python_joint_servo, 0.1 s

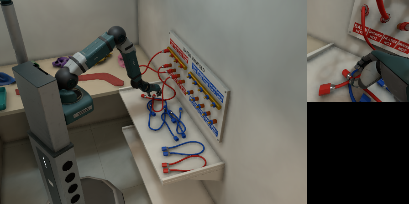R joints 7 59 108 -34 31, 641 -38 831, 27 28 -92, 85 -51 9, 34, tips 15 22 125, 21 71 126, 4 71 126. Torso joints 718. Base. Camera -600 -1247 2046, 58 56 -59, 70 -72 0
arm.servo_j([0.117, 1.028, 1.889, -0.596, 0.539])
arm.gripper.move(0.034)
arm.move_thumb(0.015, 0.022, 0.125)
arm.move_index(0.021, 0.071, 0.126)
arm.move_middle(0.004, 0.071, 0.126)
torso.move(0.718)
base.move(0.000, 0.000, 0.000)

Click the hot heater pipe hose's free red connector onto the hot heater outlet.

arm.servo_j([0.092, 1.089, 1.800, -0.548, 0.503])
arm.move_middle(0.004, 0.071, 0.125)
